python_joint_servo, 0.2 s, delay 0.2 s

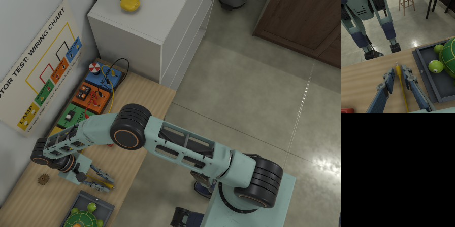R joints -1 75 26 62 -15 85 24, 463 150 26, -63 -1 -78, 0 100 -1, 25. Torso joints 389. Base. Camera 237 204 1140, 10 -35 -93, -91 -40 5
arm.servo_j([-0.010, 1.310, 0.461, 1.083, -0.265, 1.486, 0.423])
arm.gripper.move(0.025)
torso.move(0.389)
base.move(0.000, 0.000, 0.000)

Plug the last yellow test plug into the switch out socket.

arm.servo_j([-0.012, 1.313, 0.460, 1.080, -0.265, 1.485, 0.423])
arm.gripper.move(0.000)
